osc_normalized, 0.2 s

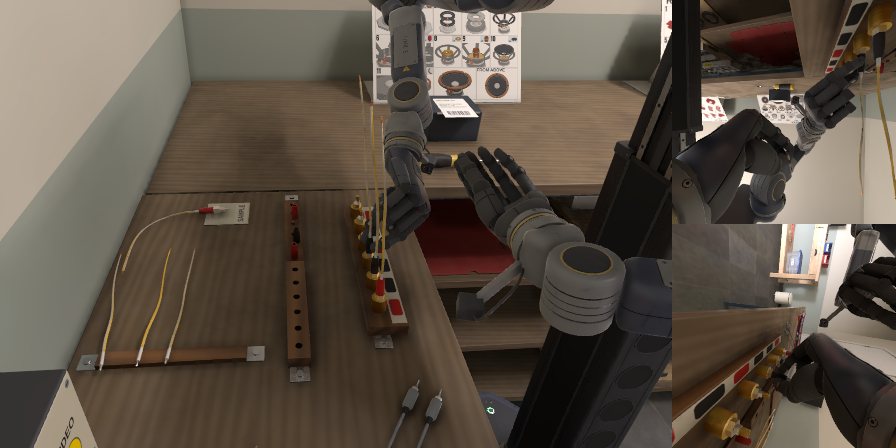R 308 -42 63, 71 35 -62, -44 90 0, 0, tips 15 36 124, 16 57 126, 6 45 63, -10 42 56, -22 42 51. L 201 -13 196, 34 -82 46, 48 57 66, 0, tips 15 -41 123, 22 -51 126, 4 -50 125, -12 -51 122, -27 -53 109. Base. Camera 466 542 493, -14 -82 -56, -99 15 3

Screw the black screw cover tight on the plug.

[0.000, 0.000, 0.000, 0.000, 0.000, 0.000, 1.00, -0.004, -0.018, 0.004, 0.000, 0.014, 0.001, 0.000, 0.000, 0.000, 0.000, 0.000, 0.000, 0.000, 0.000, 0.000, 0.000, 0.000, 0.000, 0.000, 0.000, 0.000, 1.00, 0.000, 0.000, 0.000, 0.000, 0.000, 0.000, 0.000, 0.000, 0.000, 0.000, 0.000, 0.000, 0.000, 0.000, 0.000, 0.000, 0.000, 0.000]
